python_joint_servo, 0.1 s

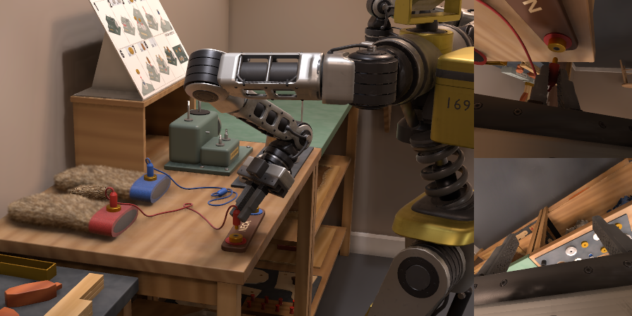R joints -18 91 32 128 -81 101 -140, 301 -355 1042, 0 0 -100, 0 100 0, 110. L joints 89 21 -127 121 -110 106 3, 318 224 871, 17 71 -68, -97 23 0, 14. Torso joints 432. Base. Camera -531 1481 1453, 54 -79 -29, -82 -57 2
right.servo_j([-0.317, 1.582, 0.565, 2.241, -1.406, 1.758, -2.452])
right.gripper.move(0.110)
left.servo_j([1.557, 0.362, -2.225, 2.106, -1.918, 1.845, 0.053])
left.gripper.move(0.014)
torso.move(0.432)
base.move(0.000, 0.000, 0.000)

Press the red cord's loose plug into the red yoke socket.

left.servo_j([1.552, 0.360, -2.226, 2.102, -1.916, 1.849, 0.058])
left.gripper.move(0.000)
